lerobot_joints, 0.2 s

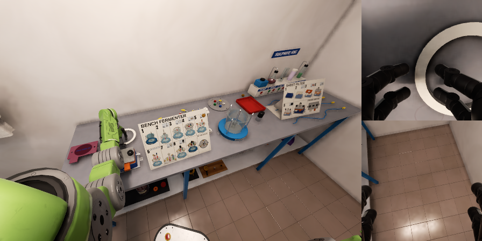R joints 64 -4 72 68 131 127 -130, 307 -686 1112, 20 -54 -82, -94 -34 0, 126, tips 18 -74 147, 18 74 147, -18 74 147, -18 -74 147. L joints 36 36 19 39 142 116 -56, 537 529 851, 0 0 -100, 94 33 0, 32, tips 18 24 147, 18 -24 147, -18 -23 146, -18 24 147. Torso joints 733. Base. Camera 113 17 1583, 69 15 -70, 21 -98 0
{"right_j1.pos": 63.6, "right_j2.pos": -3.8, "right_j3.pos": 72.4, "right_j4.pos": 67.6, "right_j5.pos": 131.3, "right_j6.pos": 127.0, "right_j7.pos": -130.5, "right_grip.pos": 100, "right_thumb_x.pos": 18.4, "right_thumb_y.pos": -73.9, "right_thumb_z.pos": 146.7, "right_index_x.pos": 18.4, "right_index_y.pos": 73.7, "right_index_z.pos": 146.7, "right_middle_x.pos": -18.4, "right_middle_y.pos": 73.7, "right_middle_z.pos": 146.7, "right_ring_x.pos": -18.4, "right_ring_y.pos": -73.7, "right_ring_z.pos": 146.7, "left_j1.pos": 36.2, "left_j2.pos": 35.7, "left_j3.pos": 19.4, "left_j4.pos": 39.3, "left_j5.pos": 141.6, "left_j6.pos": 116.0, "left_j7.pos": -55.7, "left_grip.pos": 25, "left_thumb_x.pos": 18.4, "left_thumb_y.pos": 23.9, "left_thumb_z.pos": 146.9, "left_index_x.pos": 18.4, "left_index_y.pos": -24.0, "left_index_z.pos": 146.6, "left_middle_x.pos": -18.4, "left_middle_y.pos": -23.1, "left_middle_z.pos": 146.1, "left_ring_x.pos": -18.4, "left_ring_y.pos": 24.4, "left_ring_z.pos": 146.8, "t1.pos": 732.8, "forward.pos": 0.0, "left.pos": 0.0, "turn_left.pos": 0.0}

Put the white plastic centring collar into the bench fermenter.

{"right_j1.pos": 63.7, "right_j2.pos": -3.8, "right_j3.pos": 72.4, "right_j4.pos": 67.7, "right_j5.pos": 131.3, "right_j6.pos": 127.0, "right_j7.pos": -130.5, "right_grip.pos": 100, "right_thumb_x.pos": 18.4, "right_thumb_y.pos": -73.8, "right_thumb_z.pos": 146.7, "right_index_x.pos": 18.4, "right_index_y.pos": 73.6, "right_index_z.pos": 146.7, "right_middle_x.pos": -18.4, "right_middle_y.pos": 73.6, "right_middle_z.pos": 146.7, "right_ring_x.pos": -18.4, "right_ring_y.pos": -73.6, "right_ring_z.pos": 146.7, "left_j1.pos": 36.2, "left_j2.pos": 36.6, "left_j3.pos": 16.7, "left_j4.pos": 38.7, "left_j5.pos": 143.7, "left_j6.pos": 112.0, "left_j7.pos": -53.6, "left_grip.pos": 25, "left_thumb_x.pos": 18.4, "left_thumb_y.pos": 23.9, "left_thumb_z.pos": 147.0, "left_index_x.pos": 18.4, "left_index_y.pos": -24.1, "left_index_z.pos": 147.3, "left_middle_x.pos": -18.4, "left_middle_y.pos": -23.4, "left_middle_z.pos": 146.1, "left_ring_x.pos": -18.4, "left_ring_y.pos": 24.5, "left_ring_z.pos": 146.8, "t1.pos": 732.8, "forward.pos": 0.1, "left.pos": -0.2, "turn_left.pos": 0.0}
